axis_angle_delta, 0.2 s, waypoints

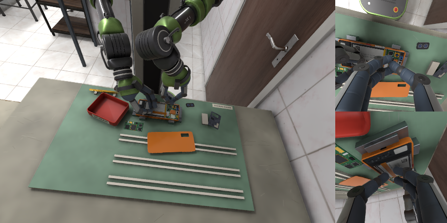R 444 37 892, 8 63 -77, -96 26 11, 8, tips 0 -13 145, 12 12 147, -12 12 147. L 417 112 922, 0 3 -100, -9 100 3, 0, tips 0 5 144, 12 -6 147, -12 0 144. Base. Camera 797 59 1388, -57 7 -82, -6 99 13

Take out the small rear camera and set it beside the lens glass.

right position: -0.2 0.0 -1.0; rotation: -1.00 0.08 0.04 0.4; gripper: 1.2; thumb: 0.0 0.0 0.0; index: 0.0 0.7 0.4; middle: 0.0 0.0 0.0
left position: 0.1 0.0 0.0; rotation: 0.29 0.95 -0.13 0.1; thumb: 0.0 -1.2 -0.6; index: 0.0 1.2 -0.6; middle: 0.0 0.6 -0.3
base: 0.0 0.0 0.0
